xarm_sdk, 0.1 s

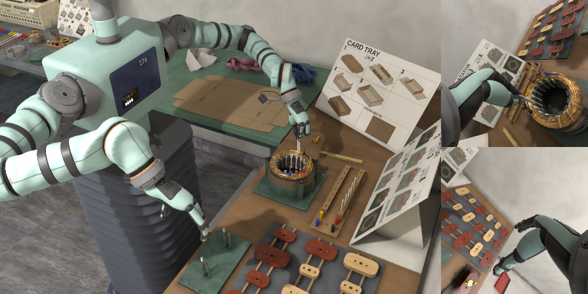R 457 -324 1166, 0 0 -100, 100 0 0, 81, tips 13 -10 103, 18 89 104, 3 90 105. L 454 267 977, 7 -2 -100, -88 47 -7, 0, tips 13 -32 105, 14 -43 105, 5 -37 59. Base. Camera 835 -728 1765, -45 65 -61, 85 52 -7
right.set_servo_cartesian([457.0, -324.0, 1165.8, -179.9, -0.1, 90.0])
right.set_gripper_position(850)
right.move_thumb(12.6, -10.4, 103.3)
right.move_index(17.8, 89.0, 104.3)
right.move_middle(3.4, 89.6, 105.3)
left.set_servo_cartesian([454.5, 266.6, 976.8, -176.0, 1.0, -117.8])
left.set_gripper_position(0)
left.move_thumb(12.7, -32.2, 105.1)
left.move_index(14.4, -42.7, 105.4)
left.move_middle(5.2, -36.9, 59.5)
base.move(0.0, 0.0, 0.0)

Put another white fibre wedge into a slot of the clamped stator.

right.set_servo_cartesian([457.1, -324.1, 1165.8, -179.9, -0.1, 90.0])
right.move_thumb(12.6, -10.3, 103.3)
left.set_servo_cartesian([425.3, 259.9, 960.4, -176.0, -0.1, -126.3])
left.set_gripper_position(1)
left.move_thumb(13.5, -37.4, 103.8)
left.move_index(14.8, -39.3, 104.8)
left.move_middle(5.2, -36.9, 60.2)
